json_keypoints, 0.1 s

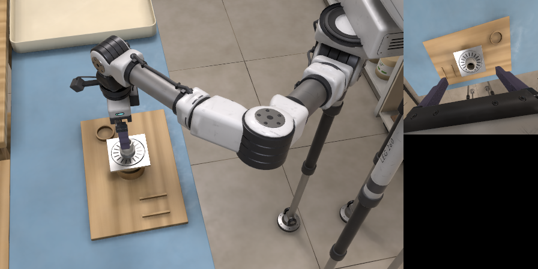R 735 -15 201, 0 0 -100, 0 -100 0, 110. Base. Camera 705 743 1156, -12 -59 -80, -98 18 2
{"arm": {"points": [735.5, -15.1, 320.7, 735.0, 49.7, 200.6, 735.2, -80.1, 200.7]}, "base": [0.0, 0.0, 0.000]}

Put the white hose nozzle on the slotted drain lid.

{"done": true}
